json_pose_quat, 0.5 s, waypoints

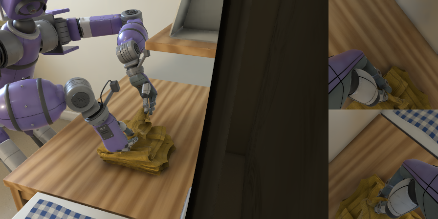R 605 -131 123, 7 82 -57, 54 -51 -67, 0, tips 16 38 125, 21 52 126, 3 48 126, -13 47 122. L 576 37 123, 34 -75 -57, -34 -66 67, 0, tips 11 -44 124, 22 -52 126, 4 -59 124, -13 -51 122. Base. Camera 933 -708 592, -32 81 -49, 92 38 3
{"right": {"position": [0.605, -0.131, 0.123], "rotation": [0.433, -0.856, -0.234, -0.159], "gripper": 0.000, "thumb": [0.016, 0.038, 0.125], "index": [0.021, 0.052, 0.126], "middle": [0.003, 0.048, 0.126], "ring": [-0.013, 0.047, 0.122]}, "left": {"position": [0.576, 0.037, 0.123], "rotation": [0.402, 0.881, -0.084, 0.233], "gripper": 0.000, "thumb": [0.011, -0.044, 0.124], "index": [0.022, -0.052, 0.126], "middle": [0.004, -0.059, 0.124], "ring": [-0.013, -0.051, 0.122]}, "base": [0.000, 0.000, 0.000]}

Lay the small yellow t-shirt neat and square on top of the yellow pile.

{"right": {"position": [0.528, -0.147, 0.143], "rotation": [0.448, -0.714, -0.490, -0.223], "thumb": [0.021, 0.078, 0.104], "index": [0.018, 0.028, 0.114], "middle": [0.005, 0.035, 0.119], "ring": [-0.012, 0.047, 0.122]}, "left": {"position": [0.499, 0.022, 0.143], "rotation": [0.405, 0.787, -0.360, 0.295], "thumb": [0.020, -0.079, 0.104], "index": [0.019, -0.028, 0.114], "middle": [0.004, -0.051, 0.121]}}
